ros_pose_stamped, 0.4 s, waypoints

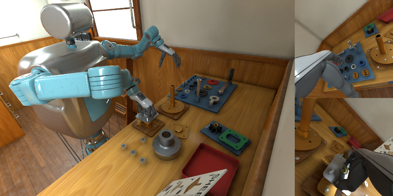R 397 7 906, 0 1 -100, 92 -39 0, 14, tips 17 26 106, 17 67 107, 6 44 69. L 441 356 1041, 0 0 -100, -100 0 0, 96, tips 15 12 123, 21 -106 124, 4 -106 125. Base. Camera 630 -548 1397, -31 78 -54, 95 31 -9
right_pose: {position: {x: 0.3968, y: 0.0072, z: 0.9063}, orientation: {x: -0.833, y: -0.553, z: -0.001, w: 0.002}}
right_gripper: {position: 0.0143}
right_thumb: {thumb_x: 0.0170, thumb_y: 0.0260, thumb_z: 0.1059}
right_index: {index_x: 0.0174, index_y: 0.0667, index_z: 0.1067}
right_middle: {middle_x: 0.0063, middle_y: 0.0438, middle_z: 0.0691}
left_pose: {position: {x: 0.4406, y: 0.3563, z: 1.0414}, orientation: {x: -0.707, y: 0.708, z: -0.001, w: 0.001}}
left_gripper: {position: 0.0960}
left_thumb: {thumb_x: 0.0151, thumb_y: 0.0120, thumb_z: 0.1231}
left_index: {index_x: 0.0212, index_y: -0.1057, index_z: 0.1242}
left_middle: {middle_x: 0.0041, middle_y: -0.1062, middle_z: 0.1253}
base: {forward: 0.0000, left: 0.0000, turn_left: 0.000}

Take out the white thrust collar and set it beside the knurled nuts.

right_pose: {position: {x: 0.3967, y: 0.0072, z: 0.9104}, orientation: {x: -0.833, y: -0.553, z: 0.001, w: 0.003}}
right_gripper: {position: 0.0115}
right_thumb: {thumb_x: 0.0169, thumb_y: 0.0269, thumb_z: 0.1055}
right_index: {index_x: 0.0174, index_y: 0.0634, index_z: 0.1059}
right_middle: {middle_x: 0.0063, middle_y: 0.0438, middle_z: 0.0653}
left_pose: {position: {x: 0.4408, y: 0.3563, z: 1.0413}, orientation: {x: -0.707, y: 0.708, z: -0.001, w: 0.001}}
base: {forward: 0.0002, left: 0.0001, turn_left: 0.000}
